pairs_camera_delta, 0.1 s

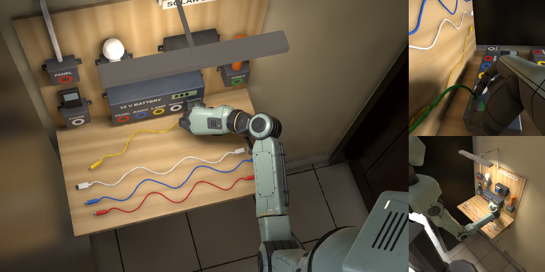R -27 -72 1592, -30 -40 87, -95 19 -24, 3, tips 23 39 129, 26 69 131, 8 54 76, -14 52 68. Base. Camera 2405, 7 -43 -90

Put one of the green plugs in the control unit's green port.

position x=-1 y=-4 z=+2 rotation rx=-0.1 ry=+0.0 rz=+0.0 grip=-3 thumb thumb_x=+3 thumb_y=+18 thumb_z=-8 index index_x=+2 index_y=-19 index_z=-12 middle middle_x=+0 middle_y=+0 middle_z=+0 ring ring_x=+0 ring_y=+0 ring_z=+0 | base forward=+0 left=+0 turn_left=+0.0
